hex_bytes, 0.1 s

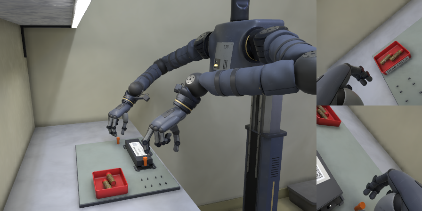R -188 409 1184, -6 100 -6, -73 -9 -68, 28, tips 15 25 125, 23 68 126, 6 68 125, -10 40 66, -21 39 60. L 9 323 773, 0 100 0, 95 0 31, 70, tips 15 -4 124, 24 -89 126, 7 -89 125, -10 -40 66, -21 -39 60. Base. Camera 477, 0 23 97, 100 1 0

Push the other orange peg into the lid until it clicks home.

7FB7F7848800800800B6580080080080080080080080080080080080080080080080080080080080080044C800800800800800800800800800800800800800800800800800800
